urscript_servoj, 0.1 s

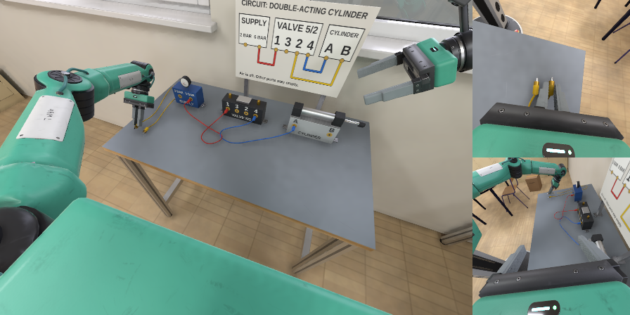R joints 65 36 -33 97 -71 89 -33, 591 -125 343, -5 82 -57, 100 4 -4, 110. L joints 85 47 -115 37 -77 110 168, 564 626 35, -65 -1 -76, -2 100 0, 12. Torso joints 586. Base. Camera 128 26 570, 58 20 -79, 33 -95 0
servoj([1.1384, 0.6246, -0.5734, 1.6924, -1.2365, 1.5573, -0.5749]) # right
rq_move(0) # right
servoj([1.4891, 0.8180, -2.0064, 0.6433, -1.3391, 1.9180, 2.9383]) # left
rq_move(228) # left
set_torso([0.586])
set_base([0.000, 0.000, 0.0000])

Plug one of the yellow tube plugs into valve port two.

servoj([1.5932, 0.8642, -2.0349, 0.8893, -1.4301, 1.9183, 2.9076]) # left
rq_move(255) # left
set_base([0.000, 0.000, -0.0001])
